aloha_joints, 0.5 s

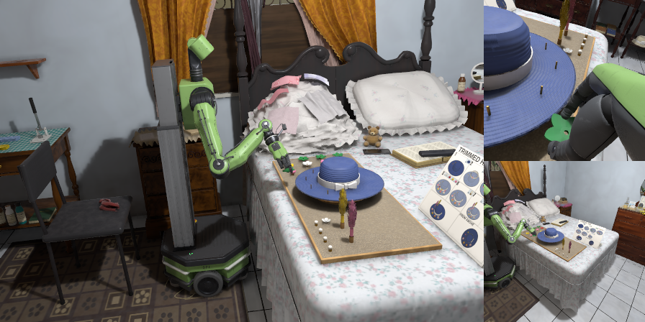R joints 6 40 128 -114 99, 444 -404 115, 38 -4 -93, 2 -100 5, 19, tips 15 22 124, 15 68 125, 6 44 68, -10 41 61. Torso joints 534. Base. Camera 139 -2205 872, 5 93 -36, 99 -8 -7
[0.102, 0.707, 2.229, -1.987, 1.724, 0.20, 0.015, 0.022, 0.124, 0.015, 0.068, 0.125, 0.006, 0.044, 0.068, -0.010, 0.041, 0.061, 0.534, 0.000, 0.000, 0.000]

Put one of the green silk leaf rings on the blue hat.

[0.324, 0.768, 1.814, -1.907, 1.765, 0.05, 0.015, 0.025, 0.123, 0.016, 0.065, 0.124, 0.006, 0.044, 0.069, -0.010, 0.041, 0.061, 0.534, 0.000, 0.000, 0.000]
